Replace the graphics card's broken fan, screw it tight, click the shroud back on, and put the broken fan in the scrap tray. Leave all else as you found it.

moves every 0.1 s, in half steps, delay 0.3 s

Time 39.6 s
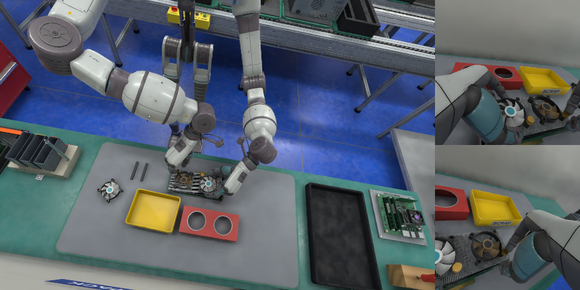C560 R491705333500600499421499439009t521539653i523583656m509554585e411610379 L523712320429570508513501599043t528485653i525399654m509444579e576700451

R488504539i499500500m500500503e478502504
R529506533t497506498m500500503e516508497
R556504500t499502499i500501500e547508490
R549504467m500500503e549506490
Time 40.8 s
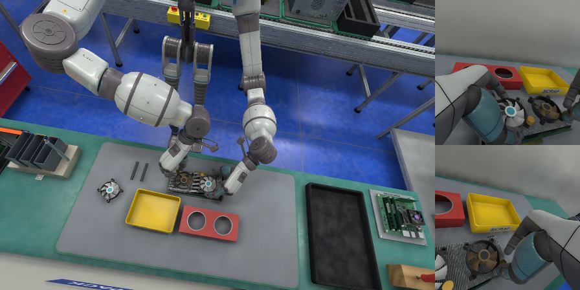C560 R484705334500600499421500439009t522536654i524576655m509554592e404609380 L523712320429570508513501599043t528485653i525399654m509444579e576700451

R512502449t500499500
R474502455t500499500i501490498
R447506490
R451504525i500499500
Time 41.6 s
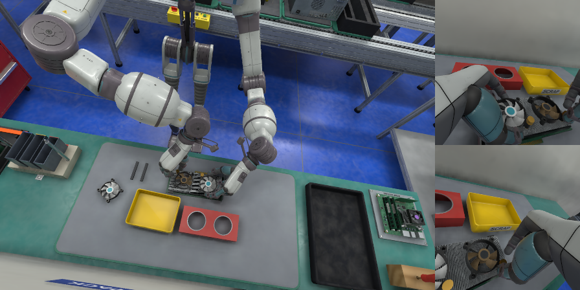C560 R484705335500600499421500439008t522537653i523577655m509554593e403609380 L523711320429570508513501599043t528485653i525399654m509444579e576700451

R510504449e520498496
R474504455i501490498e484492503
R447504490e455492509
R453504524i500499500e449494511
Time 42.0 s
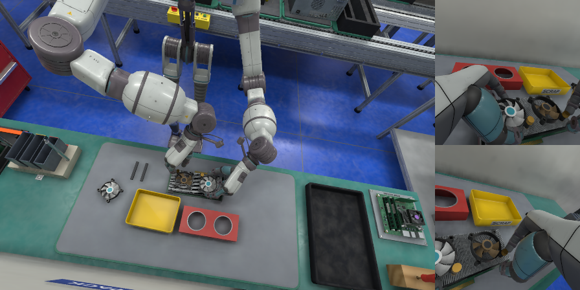C560 R491705334500600499421499439010t521539653i522585656m509554593e411610379 L523711320429570508513501599043t528485653i525399654m509444579e576700451

R488504539e478502504
R528506531t497505499e518508497
R556506500t499501499i500501500e547510490
R549504467e549506490
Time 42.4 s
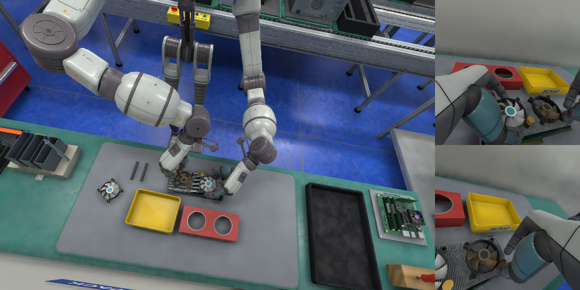C560 R484705335500600499421500439008t522538654i523577655m509554593e404609380 L523711320429570508513501599043t528485653i525399654m509444579e576700451

R511504451e517500495
R473504456i501490498e482494503
R447504489i501494499e455492509
R452504520t500500501i500498500e451494510
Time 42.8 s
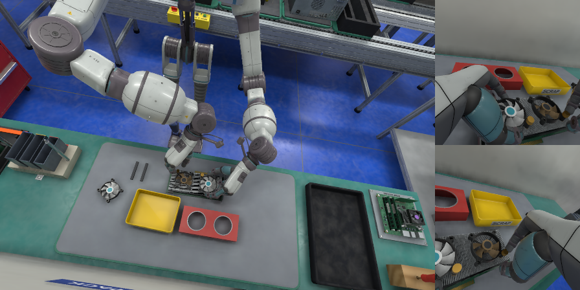C560 R492705334500600499421499439010t521539653i522585656m509554593e411610378 L523712320429570508513501599043t528485653i525399654m509444579e576700451

R488506522i500500501e482500503
R522506504t499506499i500501500e518506497
R533504492
R517504493t500501500
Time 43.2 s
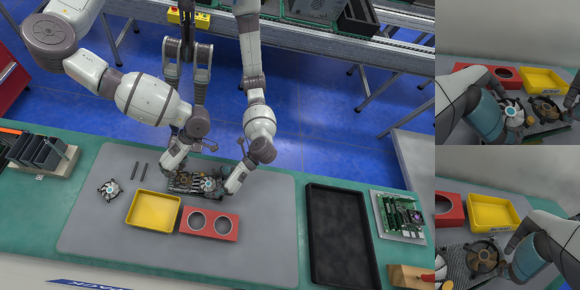C560 R484705334500600499421500439009t522536654i524577655m509554593e404609380 L523712320429570508513501599043t528485653i525399654m509444579e576700451

Rt500499500
hold
hold
hold
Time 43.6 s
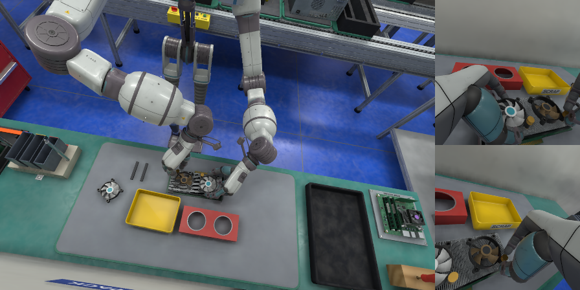C560 R488705334500600499421499439006t521539653i524577655m509554593e407609379 L523712320429570508513501599043t528485653i525399654m509444579e576700451

R502506493
R502508491
R502508491
hold
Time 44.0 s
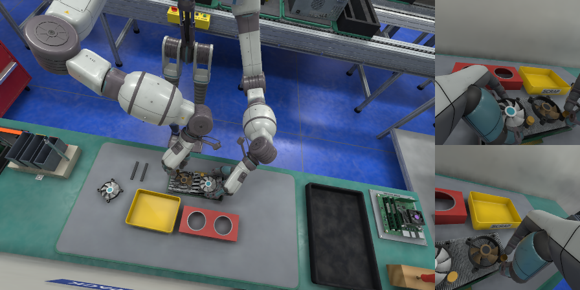C560 R488705334500600499421500439007t521538653i524577655m509554593e407609379 L523712320429570508513501599043t528485653i525399654m509444579e576700451

hold
R501506512
R507508523502498499500
R521508502
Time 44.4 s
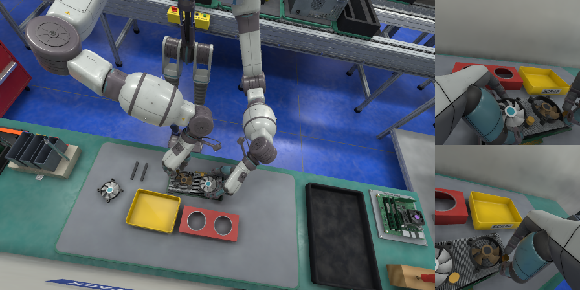C560 R488705333500600499421500439007t521538653i524577655m509554593e408610379 L523712320429570508513501599043t528485653i525399654m509444579e576700451

R535504469e535500492
R511504451i501495499e519494494
R474504455i501491499e484490501
R452504485i501492499e455492509
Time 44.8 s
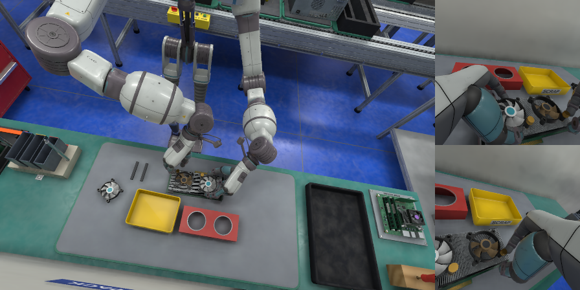C560 R490706335500600499421500438010t521538653i523584656m509554593e410611379 L523711320430570508513501599043t527485653i524399654m509444579e576700451

R454506520i500497500e451494510
R488504539t499504499i500501500e479500506
R527506534t497508498e514508498
R554504501t499504499i500502500e545508491
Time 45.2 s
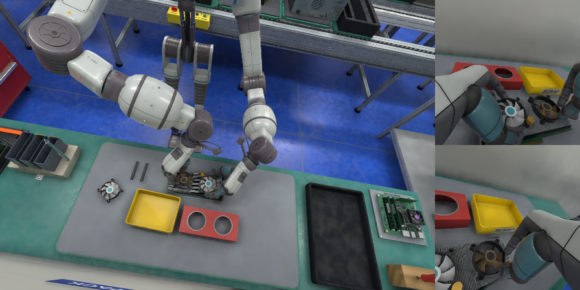C560 R485705332501600500421500438012t524532654i524575655m509554593e405609380 L523712320429570508513501599043t528485653i525399654m509444579e576700451

R549506467t500501500
R513504450
R473504458i501492499
R450504486i501492499e454490507
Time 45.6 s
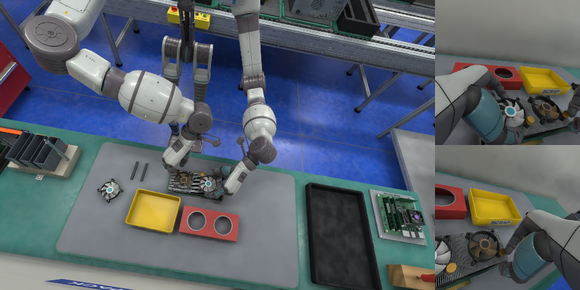C560 R490706335500600499421500439010t521539653i522584656m509554593e410610379 L523711320429570508513501599043t528485653i525399654m509444579e576700451

R454506520i500497499e451490510
R488506537i500501500e478498504
R527504534t496508498i500502500e514508498
R553504503e543510491
